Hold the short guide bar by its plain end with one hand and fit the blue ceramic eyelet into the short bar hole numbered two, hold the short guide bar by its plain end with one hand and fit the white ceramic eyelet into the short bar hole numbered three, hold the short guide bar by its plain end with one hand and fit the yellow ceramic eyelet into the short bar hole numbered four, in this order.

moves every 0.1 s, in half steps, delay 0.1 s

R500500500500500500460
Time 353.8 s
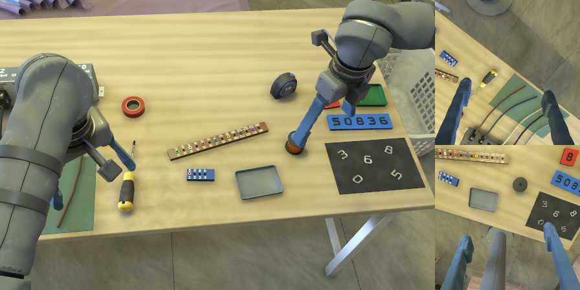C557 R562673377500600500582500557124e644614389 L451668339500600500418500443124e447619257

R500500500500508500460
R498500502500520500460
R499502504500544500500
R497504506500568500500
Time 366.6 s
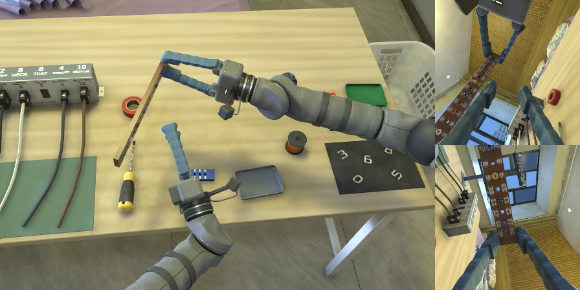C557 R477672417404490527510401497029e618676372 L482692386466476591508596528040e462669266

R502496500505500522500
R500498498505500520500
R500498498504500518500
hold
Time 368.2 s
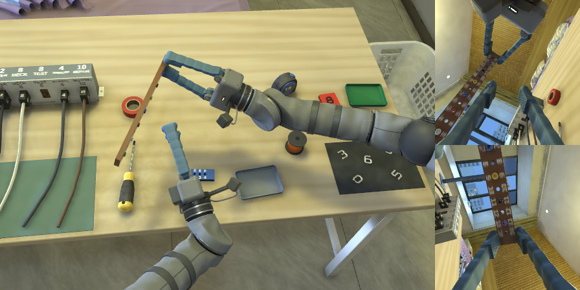C557 R477671417407472525527404492029e615675371 L482692386466476591508596528040e462669266

hold
hold
hold
hold
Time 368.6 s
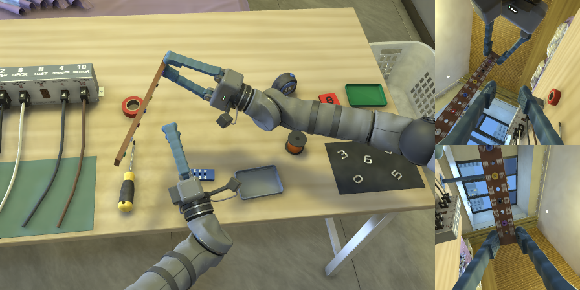C557 R477671417407472525527404492029e615675371 L482692386466476591508596528040e462669266

hold
hold
hold
hold
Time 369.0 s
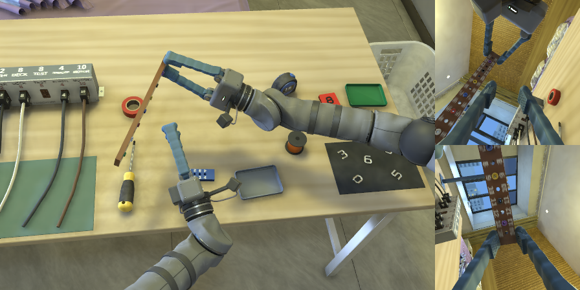C557 R477671417407472525527404492029e615675371 L482692386466476591508596528040e462669266

hold
hold
hold
hold
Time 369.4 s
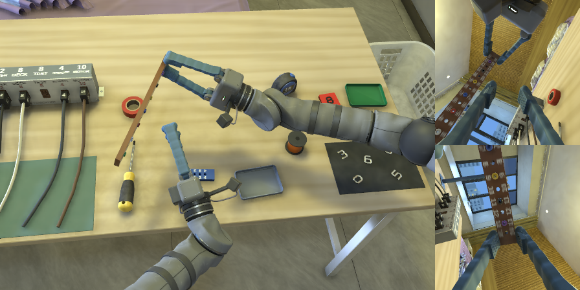C557 R477671417407472525527404492029e615675371 L482692386466476591508596528040e462669266

hold
hold
hold
hold
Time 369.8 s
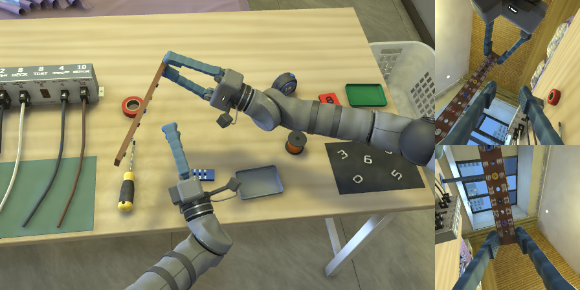C557 R477671417407472525527404492029e615675371 L482692386466476591508596528040e462669266

hold
hold
hold
hold
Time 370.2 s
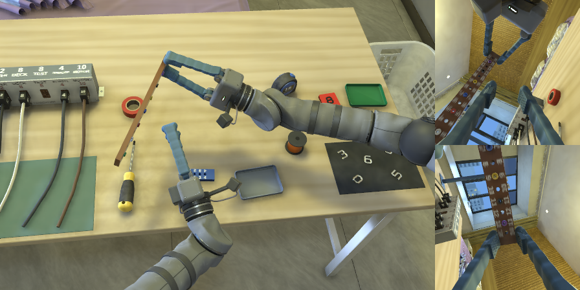C557 R477671417407472525527404492029e615675371 L482692386466476591508596528040e462669266

hold
hold
hold
hold
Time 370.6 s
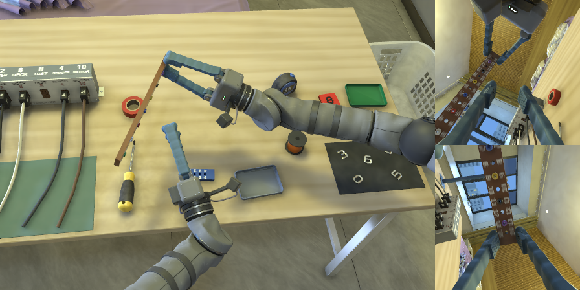C557 R477671417407472525527404492029e615675371 L482692386466476591508596528040e462669266

hold
hold
hold
hold
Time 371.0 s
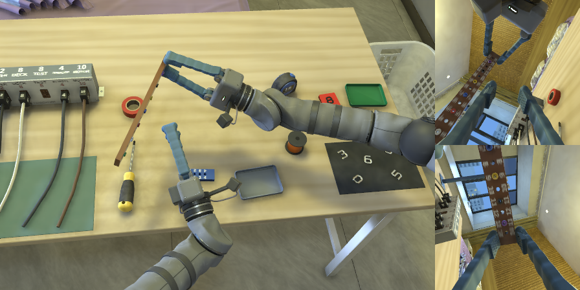C557 R477671417407472525527404492029e615675371 L482692386466476591508596528040e462669266

hold
hold
R500500500498500502500
hold
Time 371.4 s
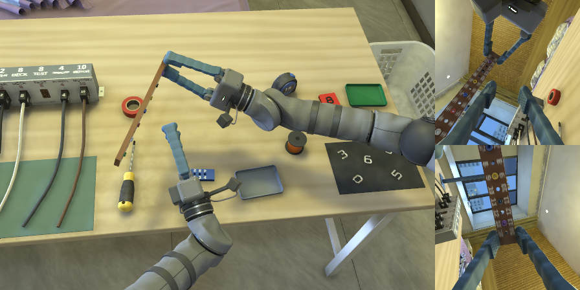C557 R477671417407472525527404492029e615675371 L482692386466476591508596528040e462669266

hold
R500500500500500502500
hold
hold
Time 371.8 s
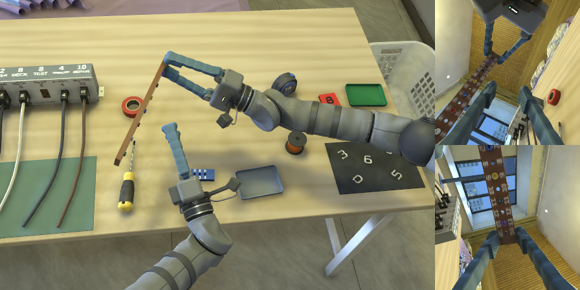C557 R477671417408471525528404493029e615675371 L482692386466476591508596528040e462669266

hold
hold
hold
hold
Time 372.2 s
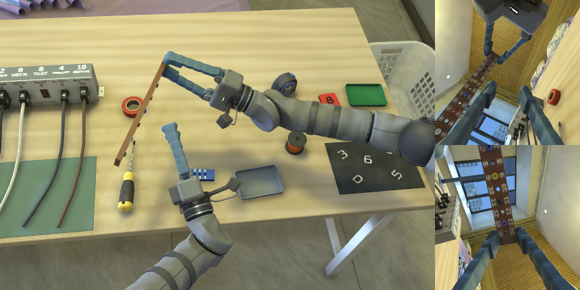C557 R477671417408471525528404492029e614675371 L482692386466476591508596528040e462669266

hold
hold
hold
hold
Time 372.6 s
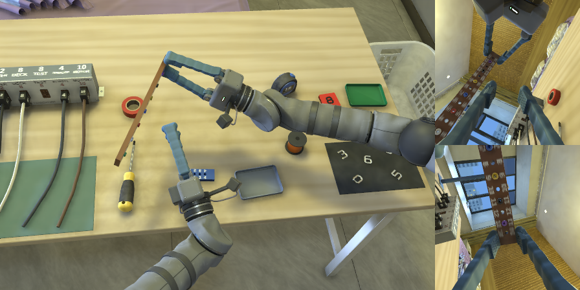C557 R477671417408471525528404492029e614675371 L482692386466476591508596528040e462669266

hold
hold
hold
hold
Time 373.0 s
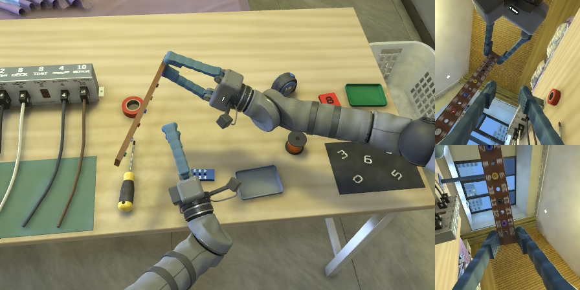C557 R477671417408471525528404492029e614675371 L482692386466476591508596528040e462669266

hold
hold
hold
hold
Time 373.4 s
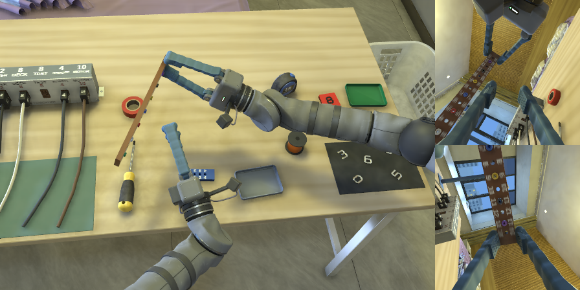C557 R477671417408471525528404492029e614675371 L482692386466476591508596528040e462669266

hold
hold
hold
hold
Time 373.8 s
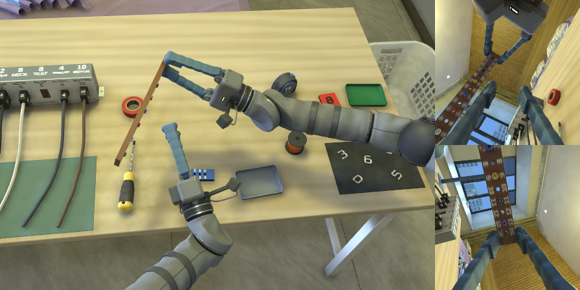C557 R477671417408471525528404492029e614675371 L482692386466476591508596528040e462669266

hold
hold
hold
hold
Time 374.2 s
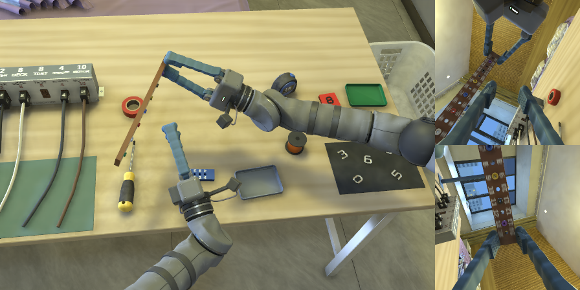C557 R477671417408471525528404492029e614675371 L482692386466476591508596528040e462669266

hold
hold
hold
hold
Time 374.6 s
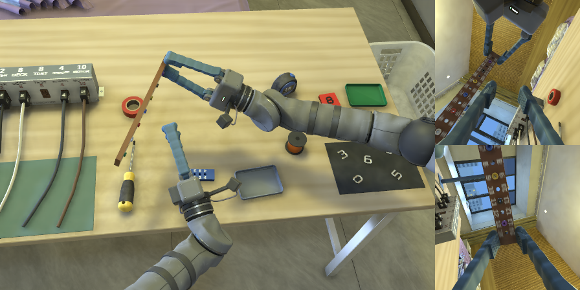C557 R477671417408471525528404492029e614675371 L482692386466476591508596528040e462669266

hold
hold
hold
hold
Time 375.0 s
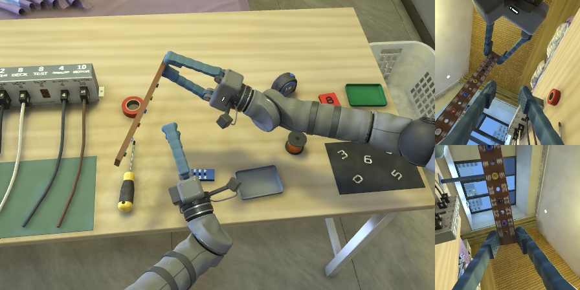C557 R477671417408471525528404492029e614675371 L482692386466476591508596528040e462669266

hold
hold
hold
hold
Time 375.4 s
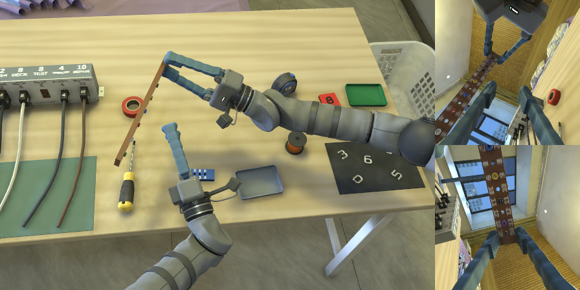C557 R477671417408471525528404492029e614675371 L482692386466476591508596528040e462669266

hold
R498498500498500502500
hold
hold
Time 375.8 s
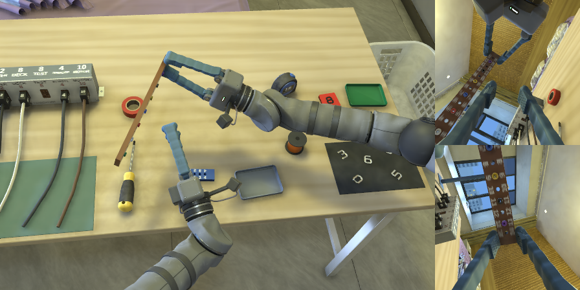C557 R477671417408471525528404492029e614675371 L482692386466476591508596528040e462669266

R500500500500500502500
hold
hold
hold
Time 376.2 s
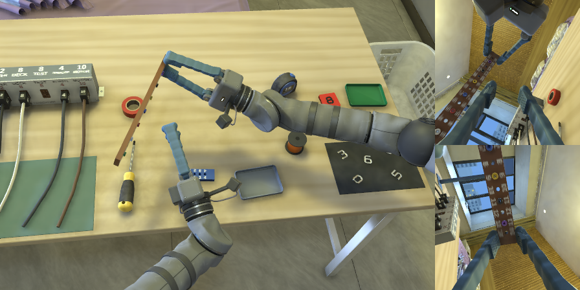C557 R477671417408470525529405492029e614675371 L482692386466476591508596528040e462669266

hold
hold
hold
hold
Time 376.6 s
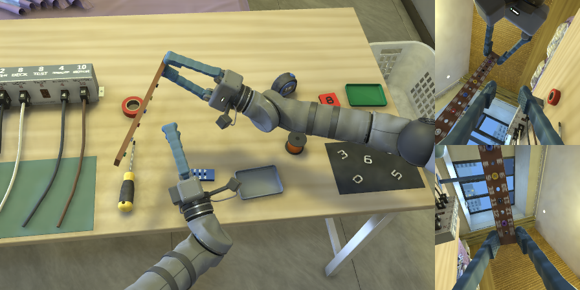C557 R477671417408470525529405492029e614675371 L482692386466476591508596528040e462669266

hold
hold
hold
hold
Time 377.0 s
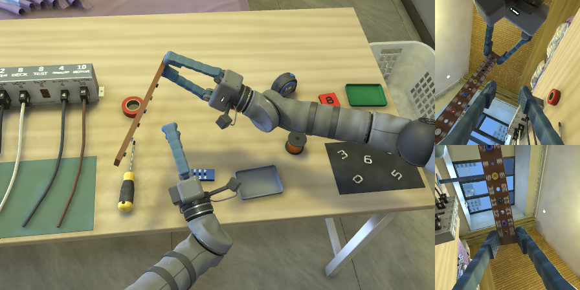C557 R477671417408470525529405492029e614675371 L482692386466476591508596528040e462669266

hold
hold
hold
hold
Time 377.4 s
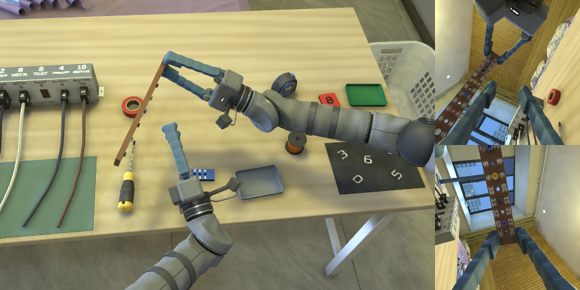C557 R477671417408470525529405492029e614675371 L482692386466476591508596528040e462669266

hold
hold
hold
hold
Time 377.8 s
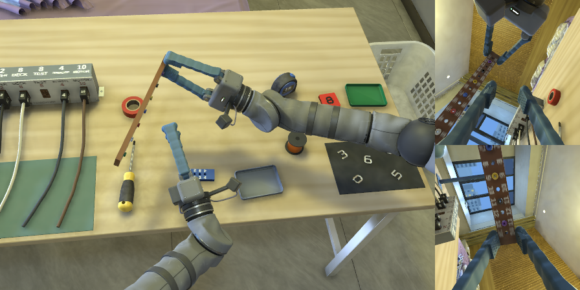C557 R477671417408470525529405492029e614675371 L482692386466476591508596528040e462669266

hold
hold
hold
hold
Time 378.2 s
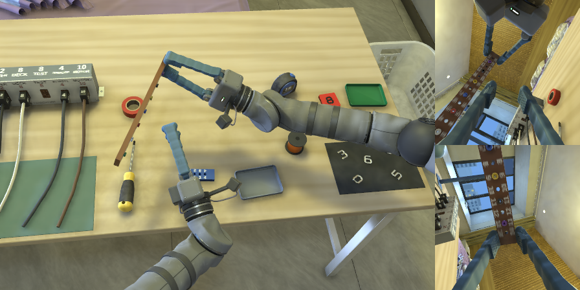C557 R477671417408470525529405492029e614675371 L482692386466476591508596528040e462669266

hold
hold
hold
hold
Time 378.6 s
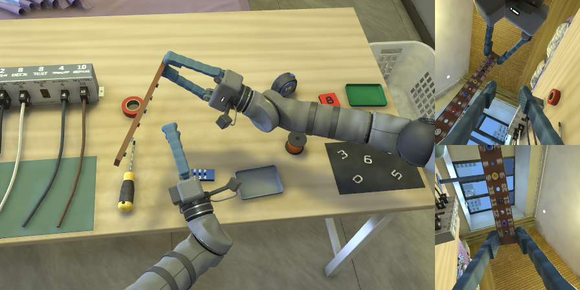C557 R477671417408470525529405492029e614675371 L482692386466476591508596528040e462669266

hold
hold
hold
hold
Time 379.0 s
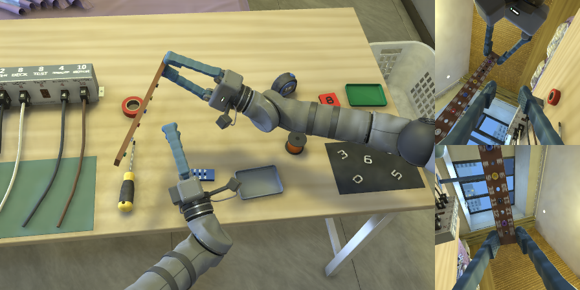C557 R477671417408470525529405492029e614675371 L482692386466476591508596528040e462669266

hold
R500500500498500502500
hold
hold
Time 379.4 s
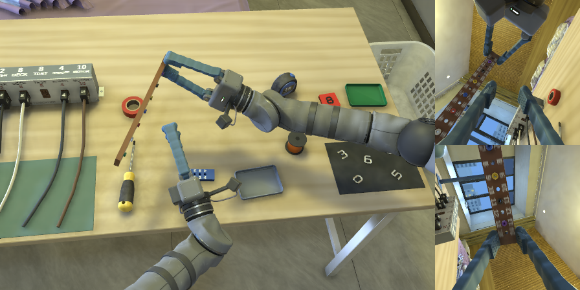C557 R477671417408469525529405492029e614675371 L482692386466476591508596528040e462669266

hold
hold
hold
hold
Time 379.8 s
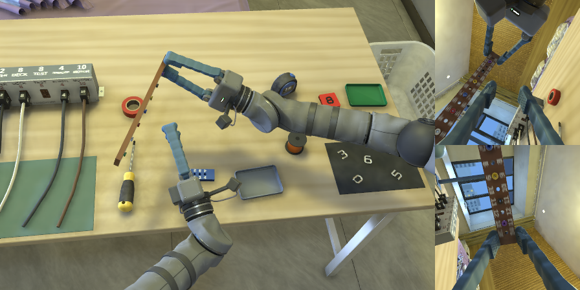C557 R477671417408469525530405492029e613675370 L482692386466476591508596528040e462669266

hold
hold
hold
hold
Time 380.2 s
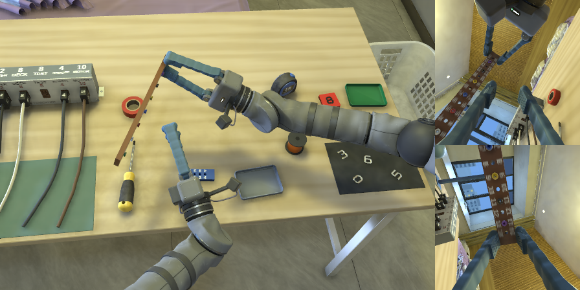C557 R477671417408469525530405492029e613675370 L482692386466476591508596528040e462669266

hold
hold
hold
hold
